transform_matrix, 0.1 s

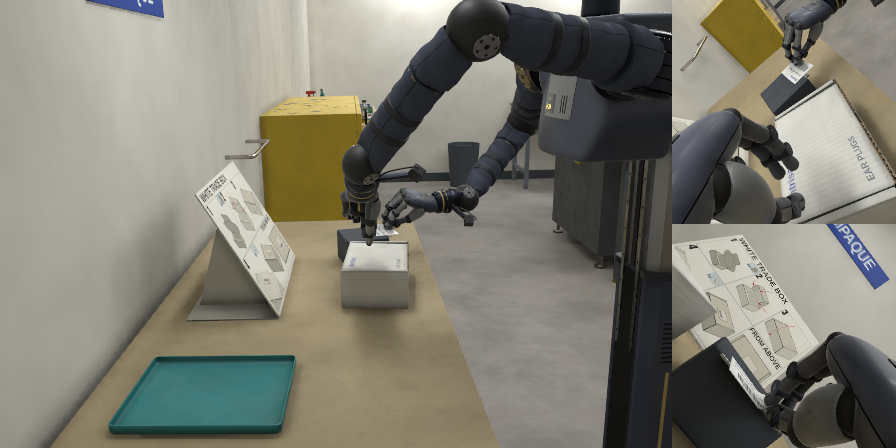R 421 -334 91, 79 -10 -61, 60 36 72, 0, tips 16 39 124, 24 50 125, 7 51 125, -10 40 61, -21 39 55. L 517 8 158, -2 -20 -98, 9 97 -20, 19, tips 15 -30 125, 24 -64 125, 6 -64 126, -10 -40 66, -21 -39 59. Base. Camera 679 1259 508, -7 -97 -25, -100 8 -3
right matrix: -0.146 0.600 0.787 0.421 0.929 0.356 -0.098 -0.334 -0.339 0.717 -0.609 0.091; gripper: 0.000; thumb: 0.016 0.039 0.124; index: 0.024 0.050 0.125; middle: 0.007 0.051 0.125; ring: -0.010 0.040 0.061; little: -0.021 0.039 0.055
left matrix: -0.996 0.093 -0.018 0.517 0.094 0.975 -0.203 0.008 -0.001 -0.204 -0.979 0.158; gripper: 0.019; thumb: 0.015 -0.030 0.125; index: 0.024 -0.064 0.125; middle: 0.006 -0.064 0.126; ring: -0.010 -0.040 0.066; little: -0.021 -0.039 0.059
base: 0.000 0.000 0.000

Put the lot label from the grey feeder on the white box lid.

right matrix: -0.138 0.584 0.800 0.420 0.887 0.432 -0.163 -0.332 -0.440 0.687 -0.578 0.098; thumb: 0.016 0.053 0.119; index: 0.022 0.044 0.123; middle: 0.006 0.045 0.122; ring: -0.010 0.040 0.058; little: -0.021 0.039 0.053
left matrix: -0.996 0.093 -0.018 0.517 0.094 0.975 -0.203 0.008 -0.002 -0.204 -0.979 0.158; index: 0.023 -0.064 0.126
